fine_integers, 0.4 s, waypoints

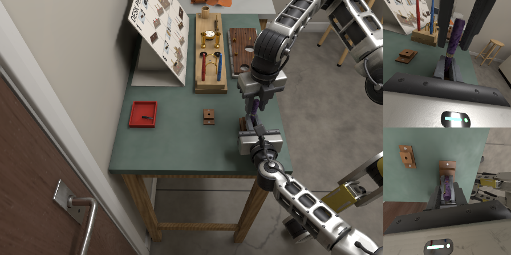R 308 -373 961, 0 0 -100, -99 15 0, 30. L 307 -375 908, -32 -93 -17, -95 33 0, 13. Base. Camera 660 29 1553, -22 -55 -80, -92 38 -1
30822,-37305,96105,-20518,23769,69,3005,30731,-37513,90764,10635,-14936,8930,1262,0,0,0

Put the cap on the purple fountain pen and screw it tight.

30820,-37298,96111,-27691,14824,66,3005,30752,-37531,90762,10646,-14937,8931,101,-8,1,0
